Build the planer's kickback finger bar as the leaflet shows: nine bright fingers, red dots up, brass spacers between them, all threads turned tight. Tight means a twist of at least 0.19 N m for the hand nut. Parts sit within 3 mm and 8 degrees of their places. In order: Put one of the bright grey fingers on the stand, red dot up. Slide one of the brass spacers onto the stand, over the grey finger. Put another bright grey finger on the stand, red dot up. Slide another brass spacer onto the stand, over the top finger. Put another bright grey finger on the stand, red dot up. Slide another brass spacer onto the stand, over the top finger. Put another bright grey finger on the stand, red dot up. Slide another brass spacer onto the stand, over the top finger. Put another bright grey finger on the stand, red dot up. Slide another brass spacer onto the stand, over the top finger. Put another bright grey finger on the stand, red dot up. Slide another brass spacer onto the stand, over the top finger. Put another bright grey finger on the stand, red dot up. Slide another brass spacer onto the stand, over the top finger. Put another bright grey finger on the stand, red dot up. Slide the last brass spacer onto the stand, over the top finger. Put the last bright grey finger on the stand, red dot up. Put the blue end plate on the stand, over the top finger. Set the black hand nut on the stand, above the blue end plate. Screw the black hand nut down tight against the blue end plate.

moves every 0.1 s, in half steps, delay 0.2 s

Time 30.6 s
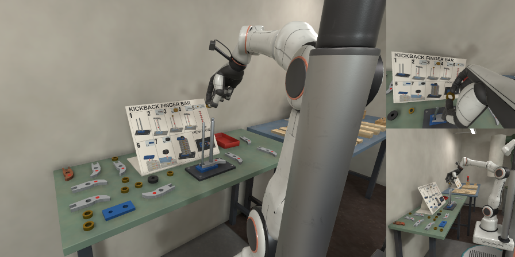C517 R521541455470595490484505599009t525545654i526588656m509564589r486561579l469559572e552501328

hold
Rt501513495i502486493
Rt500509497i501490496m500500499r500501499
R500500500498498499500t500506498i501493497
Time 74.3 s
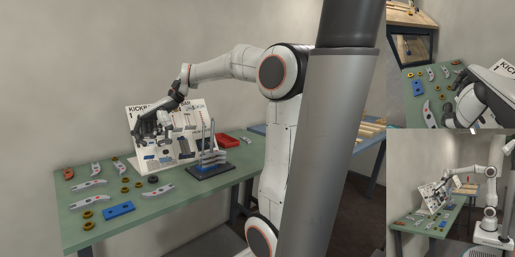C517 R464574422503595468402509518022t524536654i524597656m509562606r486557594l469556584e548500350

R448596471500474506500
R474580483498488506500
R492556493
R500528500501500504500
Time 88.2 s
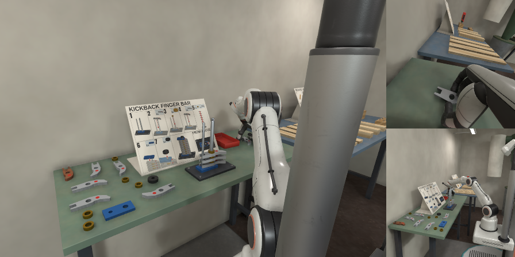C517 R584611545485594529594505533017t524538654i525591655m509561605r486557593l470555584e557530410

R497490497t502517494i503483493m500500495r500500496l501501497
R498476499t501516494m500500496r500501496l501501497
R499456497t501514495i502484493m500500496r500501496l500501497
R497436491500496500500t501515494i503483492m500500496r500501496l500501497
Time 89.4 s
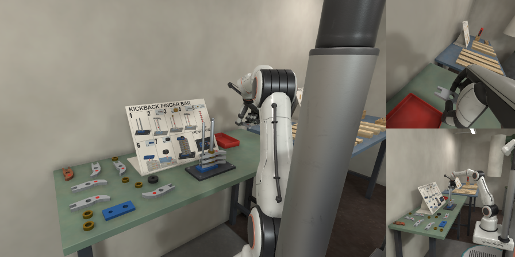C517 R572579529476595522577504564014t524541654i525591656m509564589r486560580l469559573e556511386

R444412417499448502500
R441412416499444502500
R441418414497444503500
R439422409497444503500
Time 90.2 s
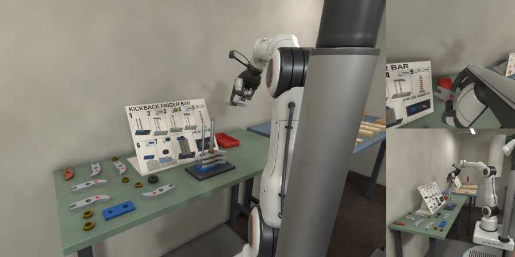C517 R546545491469595499507504600014t524541654i525591656m509564589r486560580l469559573e554501357

R429494400495440503500
R438510411497448503500
R452516432495460503500
R470516457495474503500
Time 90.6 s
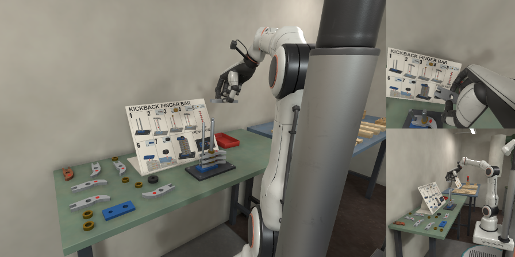C517 R532539468473595485463504593014t524541654i525591656m509564589r486560580l469559573e553500349

R484510478495486503500
hold
Ri502482491r500501499
hold
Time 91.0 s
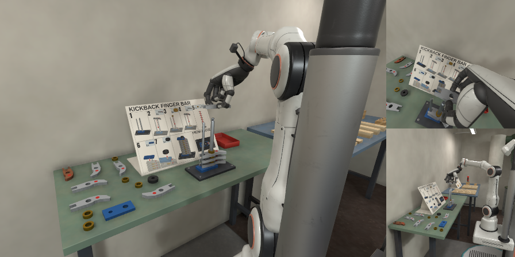C517 R524542457476595479444505583014t524541654i525591656m509564589r486560580l469559573e552500345

hold
hold
R495514488
R490528480503500499500
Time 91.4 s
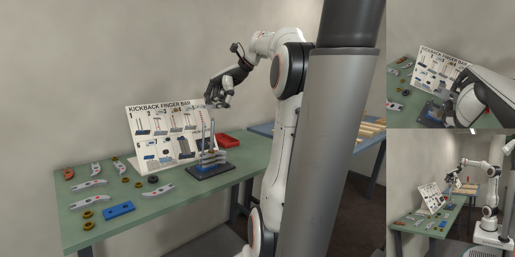C517 R524542457476594477444505583014t524541654i525591656m509564589r486561580l469559573e552500346

R490534480
R495532488
R501530498
R500528500
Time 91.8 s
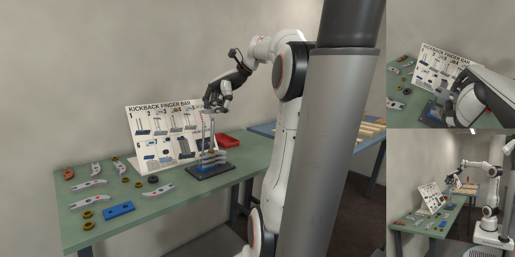C517 R523548454476595478444505583014t524541654i525591656m509564589r486561580l469559573e552500342

R500526500
R501524498
R501524498
R502528501
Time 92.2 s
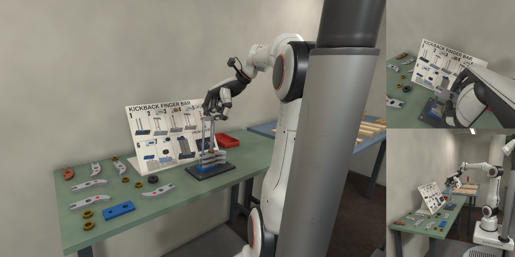C517 R523554454476595478444505583014t524541654i525591656m509564589r486561580l469559573e552500341

R502548501
R502566501
R500582500
R502586501
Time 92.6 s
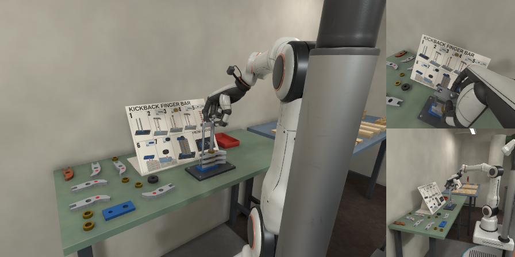C517 R523562454476595478444505583014t525541654i525591656m509564589r486561580l469559573e552500341

R503582499
R503568499
R502546501
R502530501
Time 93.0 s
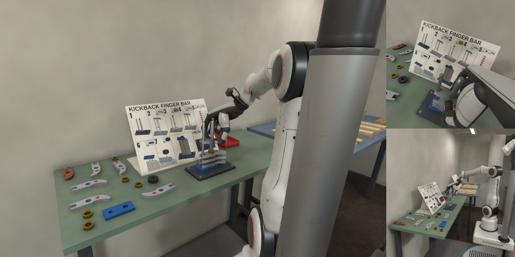C517 R523580454476595478444505582014t525541654i525590656m509564589r486561580l469559573e552500343

R502512501
hold
R501500498
hold
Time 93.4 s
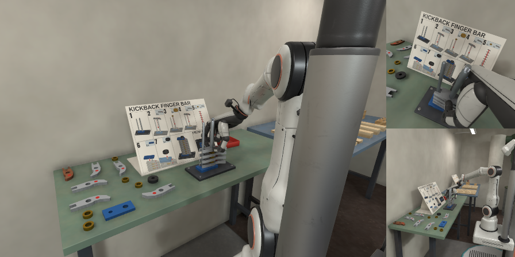C517 R523587454476595478444505583014t525541654i525590656m509564589r486561580l469559573e552500344

Rt500512496i503486493
R502500501t500504499i501495498
Rt500499500i500501500
Rt500499500
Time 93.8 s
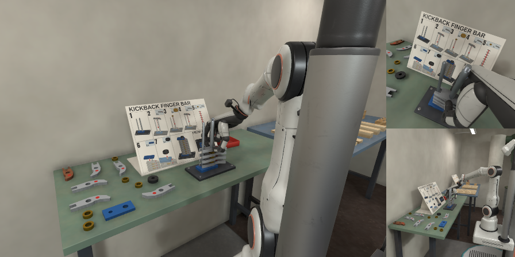C517 R523587454476595479444505583014t525541654i525590656m509564589r486561580l469559573e552500344

R504498501t499498500i499502500
R504496501t499498500i499502500
R504492501500502500500t499496501i499504500
R504472501t500497500
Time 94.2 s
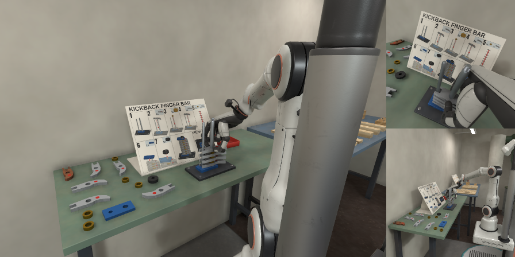C517 R523588454476595478444505583018t525539655i524592656m509564589r486561580l469559573e552500344

R504446501t500499499i500503500m500499506r500500504l500499502
R504412501m500499508r500498505l501497508
R502386501m500500508r500497510l500499506
R501368498m500500508l500499503
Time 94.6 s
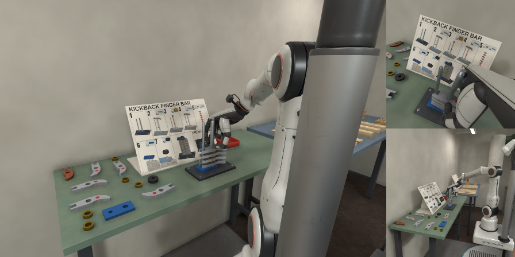C517 R524581455476595479445504583023t524536655i524597656m509563591r486560581l469559573e552500343

R495362496t499500501m500499507r500501505l500500502
R475372492498506499500m500499505r500500503l501500502
R451392489498514499500r500500503l501500502
R424438480499524502500m500500501r500499502l500500502
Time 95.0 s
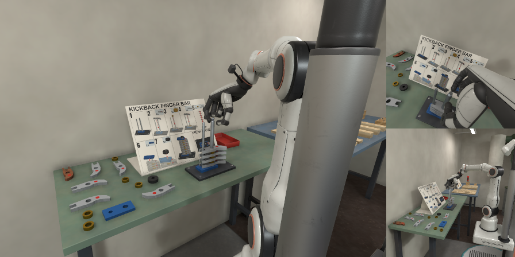C517 R524555455476595480445504583022t524536654i524597656m509562603r486558590l469556580e552500340

R408480473499532502500l500500502
R406504466499534502500m500500501l500500502
R413510462501534503500
R423514459502532501500l501499501
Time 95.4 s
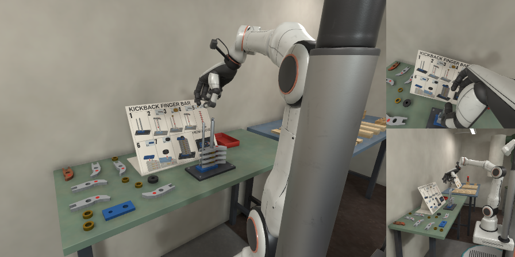C517 R509540451473595483461505592022t524536655i524597656m509562605r486557593l469557583e553501333

R430516457502530501500l501499501
R435520454499530502500
R441522454499530502500
R440524450499532502500
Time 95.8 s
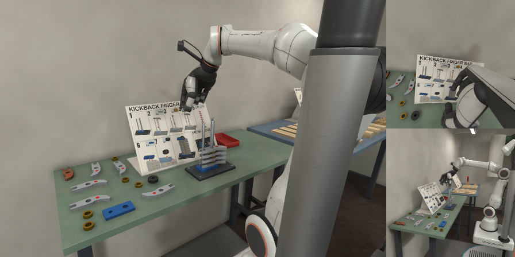C517 R491543443470595491484505599022t524536655i524597656m509562605r486557593l470556584e560502324

R441524448500532500500
R439530441498534499500
R439536435497536501500
R439540428497536501500
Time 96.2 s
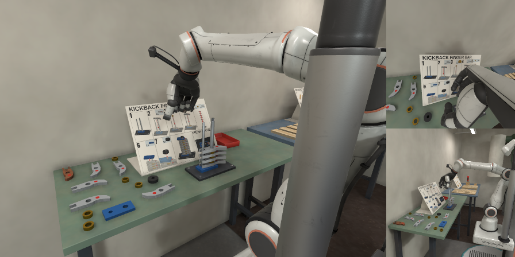C517 R478548433469595499509504600022t524536655i524597656m509562605r486557594l470556585e569504324

R441546422496538499500
R438550417496542499500
R432554409496544501500
R426560401494548500500
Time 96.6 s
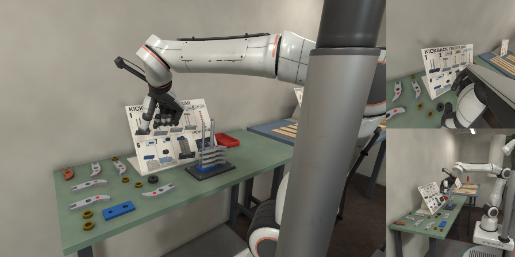C517 R465556418469595509537503593022t524536655i524597656m509562606r486557594l470556585e570502335

R429562400494550500500
R428562397494550500500
R424564394494550500500
R424564394492552499500
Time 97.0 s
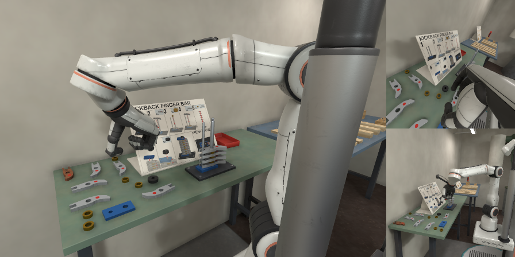C517 R450568398473594520567503574022t524536655i524597656m509562606r486557594l470556585e551500344

R428564397494552500500
R434572410494546500500
R450586432494534500500
R470584457494522500500
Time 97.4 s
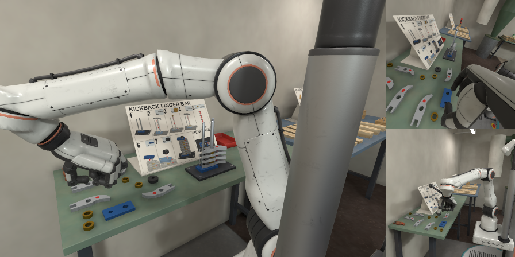C517 R434580375483594529591504542022t524536655i524597656m509562606r486557594l470556585e520506342

R486568479
R498542493495502503500
R503518499
hold
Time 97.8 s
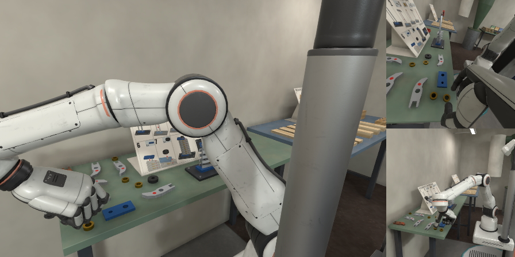C517 R427597365489594531597503525022t524536655i524597656m509562606r486557594l470556585e503514340

hold
hold
hold
hold
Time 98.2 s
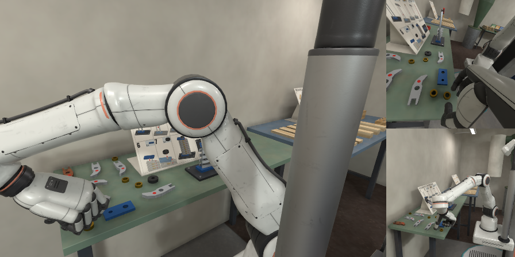C517 R427600365488595530597505525022t524536655i524597656m509562606r486557594l470556585e504514340

R504500501
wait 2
R502498501
hold
R508506507
R521522519
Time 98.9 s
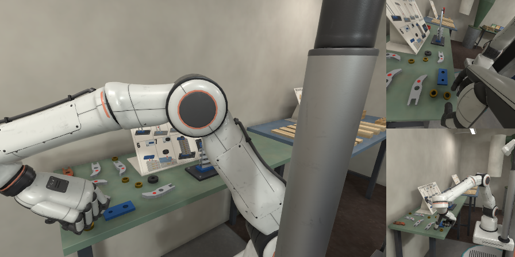C517 R427600365488595529597505525022t524536655i524597656m509562606r486557594l470556585e504514340

R524536522
R516544516
R508540507
R504528501
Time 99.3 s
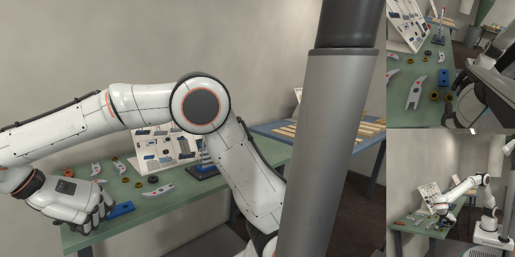C517 R430605368488595529597505525022t524536655i524597656m509562606r486557594l470556585e505513341

R503516499
Ri499501502
hold
hold
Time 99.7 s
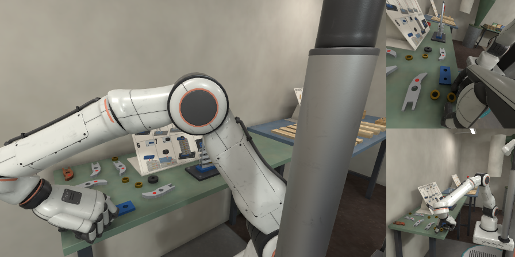C517 R431610369488595530597505525022t524536655i525596654m509562606r486557594l470556585e504514341

Ri499502503
R500506500
Ri498502504
Ri498503504
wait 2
Rt500504500i499499503
Rt501506499i500496501
Rt501505500
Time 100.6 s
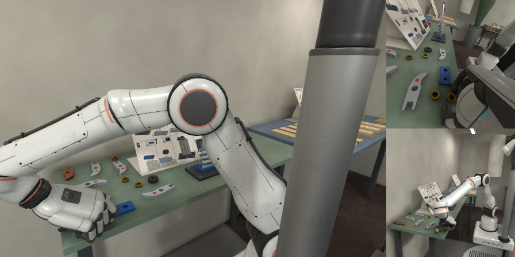C517 R431610369488595529597504525022t524536655i524596656m509562606r486557594l470556585e504514342

R500508500i500496501
Rt500501500i500497501
Rt500502500i500497502
Rt500503500i500497502
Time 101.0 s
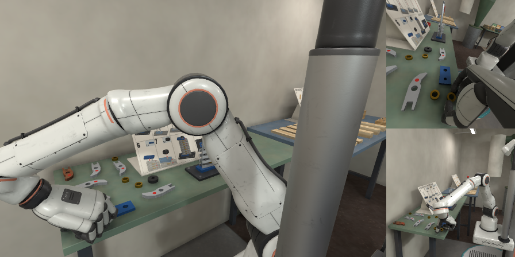C517 R431610369489595529597504525014t524541655i525592655m509562605r486557594l470556585e504514341

Rt500503500i500497501
Rt500501499i500499500
Rt500507497i501494498m500500497r500500497l500500497
Rt501512495i502489496m500499495r500500496l501500496
R500506500t501514494i502487495r500500496l501501496
R500504500i502486495m500500495r500500496l501501496
